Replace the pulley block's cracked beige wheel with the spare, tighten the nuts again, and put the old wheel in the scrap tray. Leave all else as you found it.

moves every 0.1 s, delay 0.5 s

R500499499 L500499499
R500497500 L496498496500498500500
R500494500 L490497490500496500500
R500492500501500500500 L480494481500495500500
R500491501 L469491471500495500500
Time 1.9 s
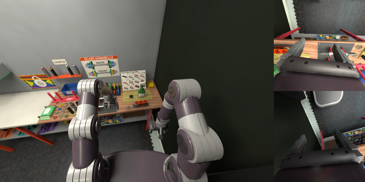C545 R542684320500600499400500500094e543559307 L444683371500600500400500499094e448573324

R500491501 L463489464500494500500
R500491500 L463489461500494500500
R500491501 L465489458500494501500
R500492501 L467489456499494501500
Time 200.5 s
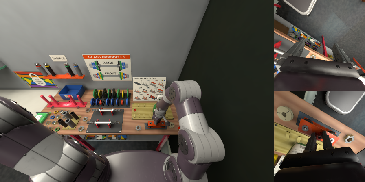C545 R543681337500600500415500447024e544561308 L400662285500600500410500457094e431544269

R500499500501551500500
R500499500501550501500
R501499500501550501500
R501499500501551500500
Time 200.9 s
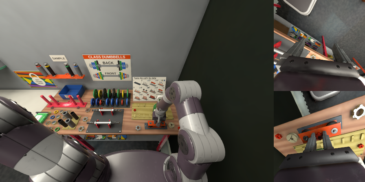C545 R543681337500600499402500521024e545561308 L400662285500600500410500457094e431544269

R500499500500550500500
R500499500501550500500
R501499500501550500500
R501499500501550500500
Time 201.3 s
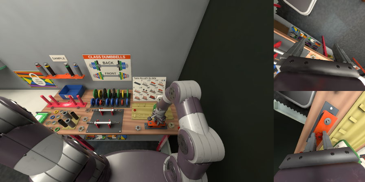C545 R543681337500600499445500584024e544561308 L400662285500600500410500457094e431544269

R501499500500551500500
R501499500500551500500
R501499500501546500500
R500499499501529500500
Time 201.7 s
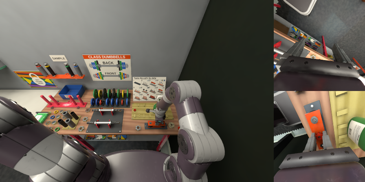C545 R543681337500600500520500598024e544561308 L400662285500600500410500457094e431544269

hold
hold
R501499500500500500500
hold
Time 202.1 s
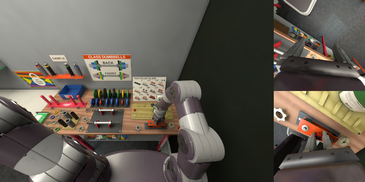C545 R543681338499600499583501556024e545561308 L400662285501600500410500457094e431544269

hold
R500499499501489500511
R500499499501476500500
R501500499500463499500
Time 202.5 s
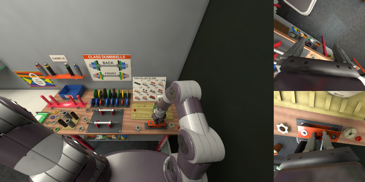C545 R543681337500600500594500533024e544561308 L400662285500600500410500457094e431544269

R501500499500454499500
R500500500500450500500
R500499500500449500500
R501499499500448500500
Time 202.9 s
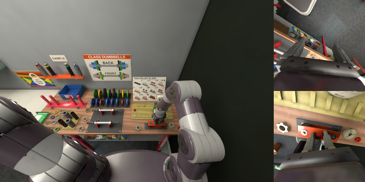C545 R543681338499600500592500540035e545561308 L400662285501600500410500457094e431544269

R501499499500449500500
R501500499500449500500
R500500499500450500500
R500499500500449500500
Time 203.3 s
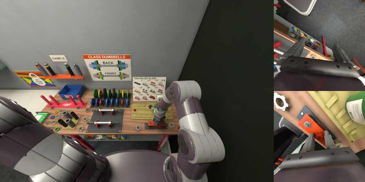C545 R543681338500600500549500587035e544561308 L400662285501600500410500457094e431544269

R501499500500449500500
R501499499501449500500
R500500499501448500500
R500500499500448499500
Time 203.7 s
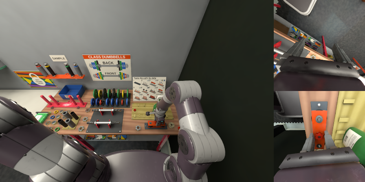C545 R543681338500600500472500596035e545561308 L400662285501600500410500457094e431544269

R501499499500449499500
R501499500500449500500
R501500500500449500500
R500500499500448499500
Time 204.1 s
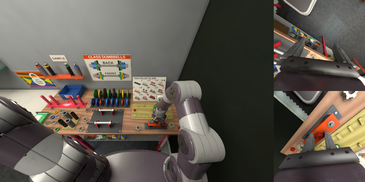C545 R543681338499600500413499549035e545561308 L400662285501600500410500457094e431544269

R500499499500449499500
R501499499500450500500
R501499500500451500500
R500500500500467500500
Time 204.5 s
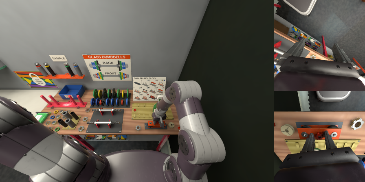C545 R543681338500600500404500472035e545561308 L400662285501600500410500457094e431544269

R500500500500484500500
R501499499501494500500
hold
R500499499500500500500
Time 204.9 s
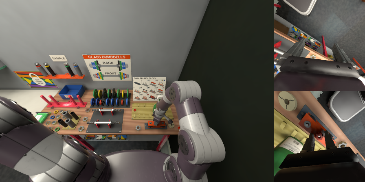C545 R543681337500600500452500412035e545561308 L400662285501600500410500457094e431544269

hold
hold
R501500500500500500465
hold
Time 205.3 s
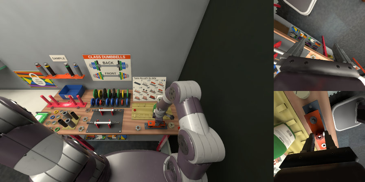C545 R543681338500600500483500401035e545561308 L400662285501600500410500457094e431544269

hold
hold
R501499499500502500500
R501499499500512500500
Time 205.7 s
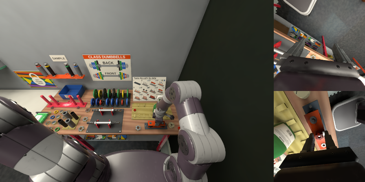C545 R543681338500600500483500401035e544561308 L400662285501600500410500457094e431544269

R501499499500523500500
R501499499500530500500
R500499499500534500500
R500499499500536501500
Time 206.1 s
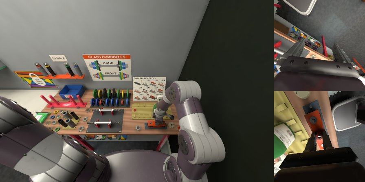C545 R543681338500600500483500401024e545562308 L400662285501600500410500457094e431544269

R501499499500536501500
R500499499500537501500
R500499499500536500500
R500499500500532500500
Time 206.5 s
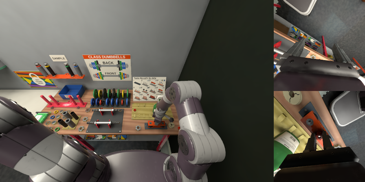C545 R543681338500600500455500411024e545561308 L400662285501600500410500457094e431544269

R500499500500526501500
R500499499500515501500
hold
hold
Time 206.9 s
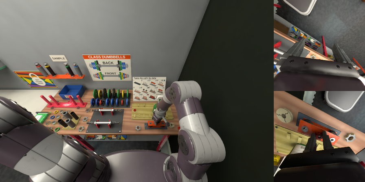C545 R543681337500600500414500449024e544561308 L400662285500600500410500457094e431544269

hold
hold
R500499499500520501500
R500499500500539501500
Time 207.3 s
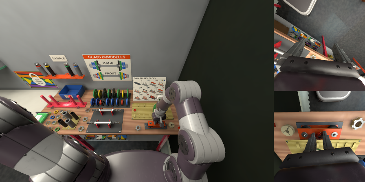C545 R543681338500600500401500484024e544562308 L400662285500600500410500457094e431544269

R500499500500544501500
R500499500500542501500
R500499499501526501500
R500499499501509501500
hold
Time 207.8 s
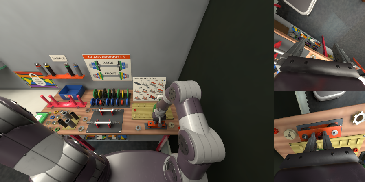C545 R543681337500600500400500506024e544561308 L400662285500600500410500457094e431544269

hold
R500500500500519501500
R500500500500539501500
R500500500501546501500
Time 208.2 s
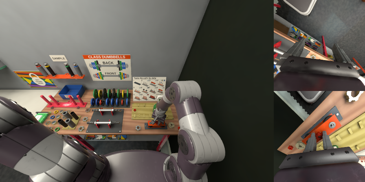C545 R543681337500600500414500551024e544562308 L400662285501600500410500457094e431544269

R500500500501542501500
R500500500501526501500
R500500500501510500500
hold
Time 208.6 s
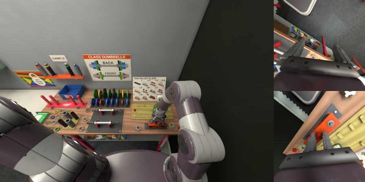C545 R543681338500600499427501568024e544562308 L400662285501600500410500457094e431544269

hold
R500500500500524500500
R500500500500544500500
R500500500501532500500
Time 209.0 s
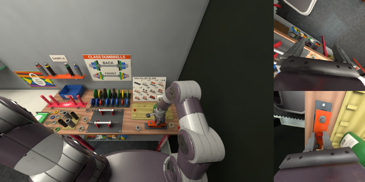C545 R543681338500600500467500594024e545562308 L400662285500600500410500457094e431544269

R500500500501512500500
hold
hold
R500500500500527500500
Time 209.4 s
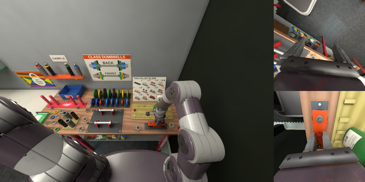C545 R543681338500600499490501599024e544562308 L400662285500600500410500457094e431544269

R500500500500546501500
R500500500501533500500
R501500500501515500500
hold
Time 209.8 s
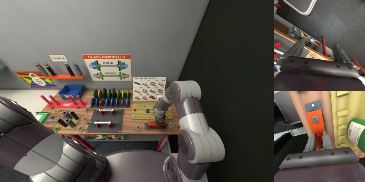C545 R543681338500600500506500600024e544562308 L400662285500600500410500457094e431544269

R501500500500503500500
hold
hold
R501499499500491500511
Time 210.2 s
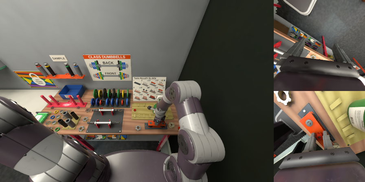C545 R543681338500600500546500589026e544562308 L400662285501600500410500457094e431544269

R501499499500479500500
R501499500500473500500
R500500500500471500500
R500500499501470500500
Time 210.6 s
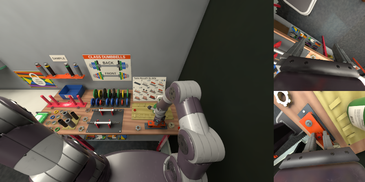C545 R543681338500600500547500588026e545562308 L400662285501600500410500457094e431544269

R501498499501473500503
R501492499500483500500
R499486500500492500500
R493485506500490500500
